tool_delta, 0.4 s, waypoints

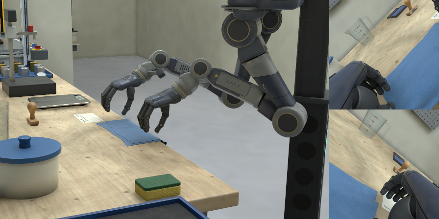R -164 456 1823, -27 96 -12, -87 -29 -41, 47, tips 15 16 124, 21 77 125, 4 77 125, -13 78 122, -27 80 109. L -35 458 1605, -20 98 -3, 97 20 16, 21, tips 15 -28 125, 21 -63 126, 4 -64 126, -12 -65 122, -28 -66 109. Camera 1401, 0 24 97, 100 -1 0

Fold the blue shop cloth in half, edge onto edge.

R492547522511500499501t500500500i500500500m500500500r500500500l500500500 L480469516486498493496t500497500i500499500m500501500r500501500l500499500
